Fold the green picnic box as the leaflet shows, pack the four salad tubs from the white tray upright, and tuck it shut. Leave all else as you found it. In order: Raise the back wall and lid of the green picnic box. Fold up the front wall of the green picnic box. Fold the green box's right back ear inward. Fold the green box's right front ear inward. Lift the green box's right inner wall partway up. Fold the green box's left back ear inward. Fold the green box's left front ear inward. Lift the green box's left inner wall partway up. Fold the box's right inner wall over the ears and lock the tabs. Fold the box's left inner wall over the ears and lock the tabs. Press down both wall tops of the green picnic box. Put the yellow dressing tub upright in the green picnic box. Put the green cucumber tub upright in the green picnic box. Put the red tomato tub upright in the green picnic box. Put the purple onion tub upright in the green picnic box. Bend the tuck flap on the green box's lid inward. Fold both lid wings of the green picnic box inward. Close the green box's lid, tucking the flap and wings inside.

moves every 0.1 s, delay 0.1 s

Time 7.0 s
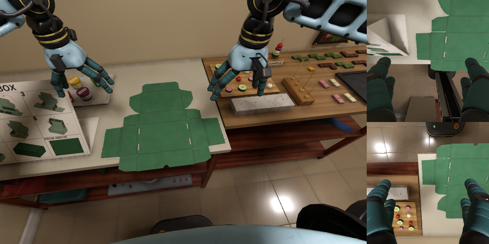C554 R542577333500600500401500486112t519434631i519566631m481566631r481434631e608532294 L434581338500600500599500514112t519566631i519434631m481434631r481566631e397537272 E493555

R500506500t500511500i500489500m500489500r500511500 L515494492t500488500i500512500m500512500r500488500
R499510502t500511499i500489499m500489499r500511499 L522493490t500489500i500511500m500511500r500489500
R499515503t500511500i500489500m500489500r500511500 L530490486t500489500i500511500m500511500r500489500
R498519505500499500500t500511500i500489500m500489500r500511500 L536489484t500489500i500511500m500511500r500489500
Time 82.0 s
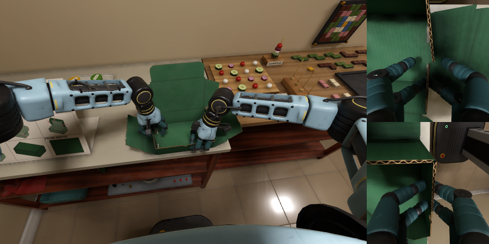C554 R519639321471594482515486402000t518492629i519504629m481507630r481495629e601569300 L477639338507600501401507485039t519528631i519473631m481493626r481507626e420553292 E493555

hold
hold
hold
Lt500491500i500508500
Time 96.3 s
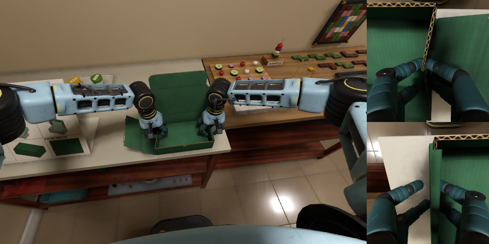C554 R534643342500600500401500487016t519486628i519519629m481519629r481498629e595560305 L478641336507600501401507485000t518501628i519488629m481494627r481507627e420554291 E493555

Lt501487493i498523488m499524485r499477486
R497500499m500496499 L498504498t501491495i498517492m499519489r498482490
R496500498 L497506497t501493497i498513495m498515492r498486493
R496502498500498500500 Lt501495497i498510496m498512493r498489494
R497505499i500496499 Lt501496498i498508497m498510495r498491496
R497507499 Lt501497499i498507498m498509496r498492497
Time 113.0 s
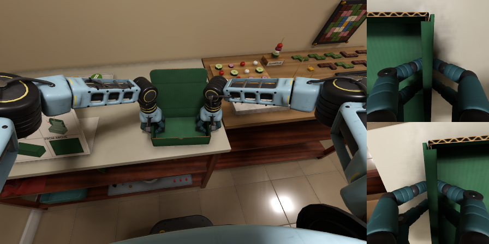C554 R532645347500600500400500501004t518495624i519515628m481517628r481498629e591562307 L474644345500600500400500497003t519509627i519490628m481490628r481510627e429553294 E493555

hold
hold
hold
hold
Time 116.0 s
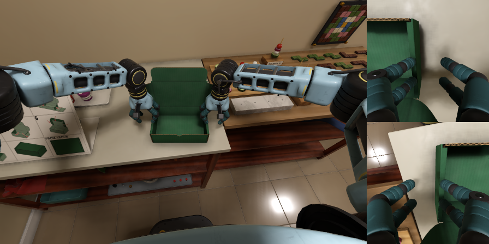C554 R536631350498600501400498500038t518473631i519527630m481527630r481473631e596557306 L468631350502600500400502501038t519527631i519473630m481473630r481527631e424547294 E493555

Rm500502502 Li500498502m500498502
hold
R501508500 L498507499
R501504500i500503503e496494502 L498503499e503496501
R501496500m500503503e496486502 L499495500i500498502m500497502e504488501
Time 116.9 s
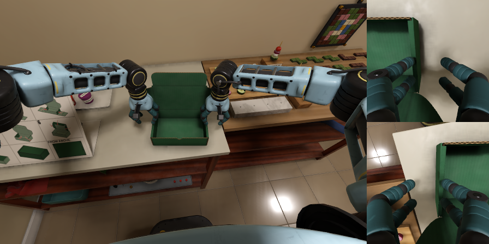C554 R536632348500600499400500500040t518473631i519529633m481530633r481473631e596557304 L467632348501600499400501501040t519527631i519471632m481470633r481527631e424548292 E493555

R500472497e498474501 L499472497e502475501
R500474499m500499499e497475501 L500473499m500501499e502476501
R499474500e497474501 L500474500e502475501
R499473500e497472501 L500473500e502473501
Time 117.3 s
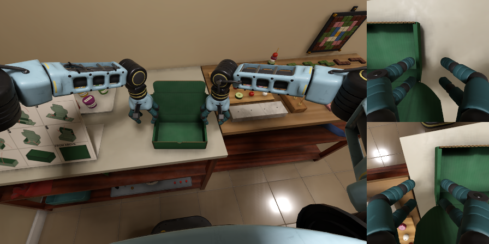C554 R536632348500600500400500500039t518473631i519528632m481528632r481473631e596557305 L467631349500600500400500501039t519527631i519472631m481472631r481527631e424547293 E493555

R500471499e498471501 L499471499e501472501
R500470498e498471501 L499470498e501472501
R500470498e498472501 L499470498e501472500
R500473498e498473501 L500473498e502474501
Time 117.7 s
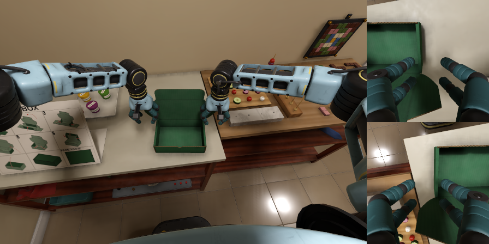C554 R536632348500600499400500500039t518473631i519528632m481528631r481473631e596557305 L467632349500600500400500501039t519527631i519472631m481472631r481527631e424548292 E493555

R500479499e497476501 L500479499e503477501
R500487499 L500487499
R499493499
hold
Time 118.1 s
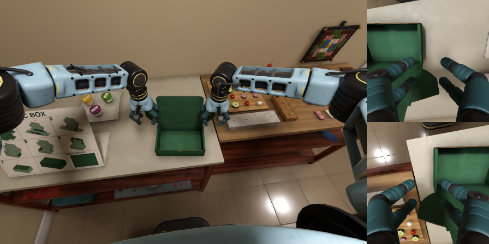C554 R537634348500600499400500500039t518473631i519528632m481528631r481473631e596557305 L467634349500600500400500501039t519527631i519472631m481472631r481527631e424548293 E493555

hold
hold
hold
B500500499
B500503494
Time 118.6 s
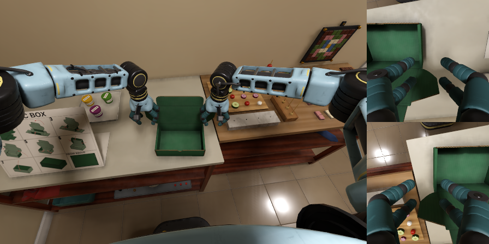C554 R536634348500600499400500500039t518473631i519528632m481528631r481473631e596557305 L467634349500600500400500501039t519527631i519472631m481472631r481527631e424547292 E493555

B499508485
B498514475
R498499498 B498520465
B498525456
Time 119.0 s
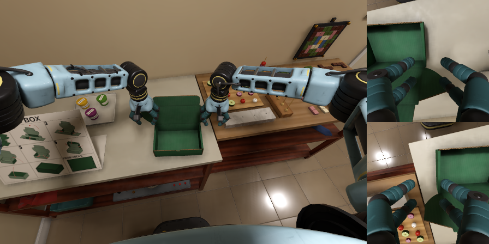C554 R536634348500600499400500500039t518473631i519528632m481528631r481473631e595557306 L467634348500600500400500501039t519527631i519472631m481472631r481527631e424547291 E493555

B497530448
B497534440
B497537433
B497540428
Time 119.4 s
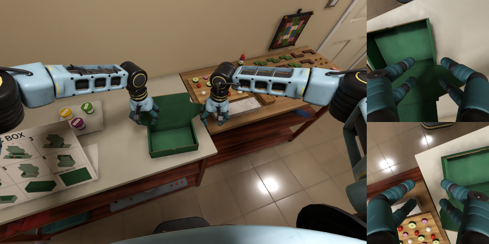C554 R536634348500600499400500500039t518473631i519528632m481528631r481473631e595557308 L467633349500600500400500501039t519527631i519472631m481472631r481527631e424547291 E493555

B497543424
B498545421
B498545419
B497545419
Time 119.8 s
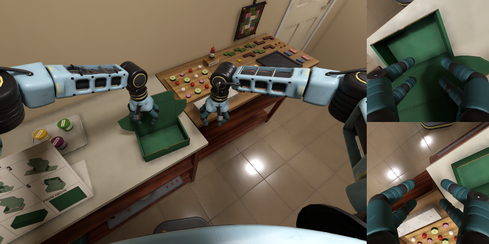C554 R536634348500600500400500500039t518473631i519528632m481528631r481473631e595557308 L467633349500600500400500501039t519527631i519472631m481472631r481527631e424547291 E493555

B497545420
B498544422
B498542425
B497539430
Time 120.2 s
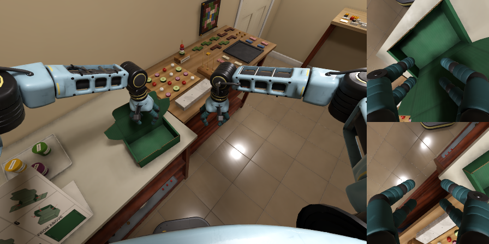C554 R536634348500600500400500500039t518473631i519528632m481528631r481473631e595557308 L467633349500600500400500501039t519527631i519472631m481472631r481527631e425547291 E493555

B497535437
B497531444
B498527451
B498523460
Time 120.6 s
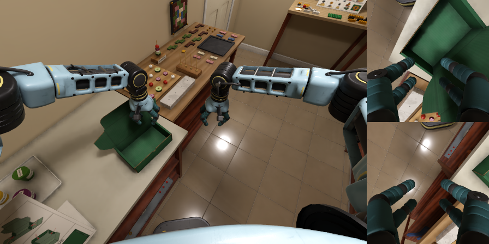C554 R537634348500600499400500500039t518473631i519528632m481528631r481473631e596557307 L467634349500600500400500501039t519527631i519472631m481472631r481527631e425547292 E493555

B498517469
B499512479
B500506489
hold
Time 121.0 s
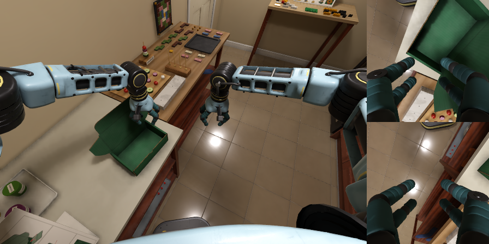C554 R537634348500600500400500500039t518473631i519528632m481528631r481473631e596557305 L467634349500600500400500501039t519527631i519472631m481472631r481527631e425547293 E493555

L501499499
hold
hold
hold
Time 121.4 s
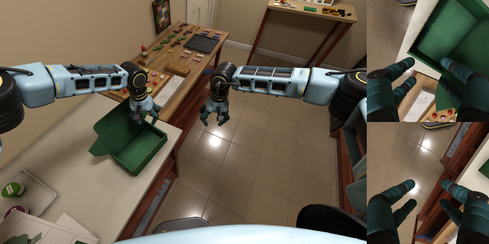C554 R536634348500600499400500500039t518473631i519528632m481528631r481473631e595557305 L467633348500600500400500501039t519527631i519472631m481472631r481527631e424547292 E493555

hold
E509500
E533501
E567502
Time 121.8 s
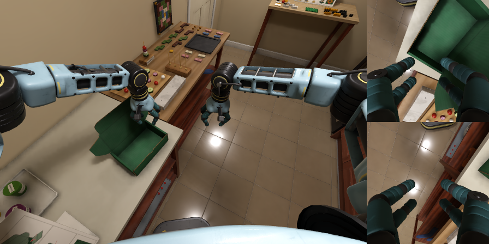C554 R539634347500600499400500502039t518473631i519528632m481528631r481473631e597557303 L469633349500600500400500503039t519527631i519472631m481472631r481527631e426547294 E494555

E599503
E622504
E629504
E620504
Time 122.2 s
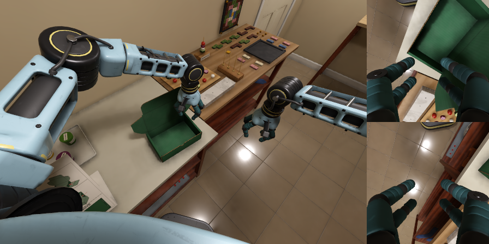C555 R582633325500600500409500542039t518473631i519528632m481528631r481473631e618556261 L520633354500600500410500543039t519527631i519472631m481472631r481527631e457547322 E518555

E595503
E560502
hold
hold
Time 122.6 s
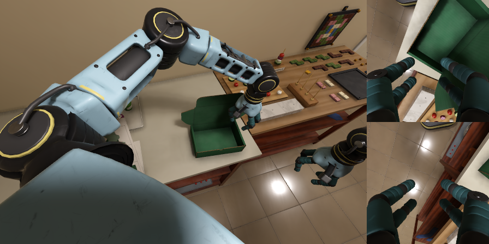C555 R612633289500600500433500574039t518473631i519528632m481528631r481473631e620556216 L565633340500600500433500574039t519527631i519472631m481472631r481527631e495547334 E540556

hold
hold
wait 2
L494501498501498500500t500505500i500495499m500495500r500505500
L488502497502496499500t500517500i500484499m500483500r500517500
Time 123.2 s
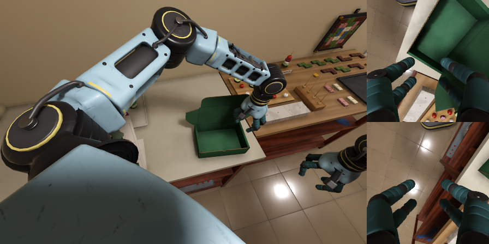C555 R613633287500600500434500575039t518473631i519528632m481528631r481473631e620556213 L568633339500600500435500576039t519527631i519472631m481472631r481527631e497547334 E541556

L477505495503491498500t500517500i500484500m500483500r500517500
L466508492505486497500r500513500
L453512489507480496500e466493514
L443516486508475496500e456501516
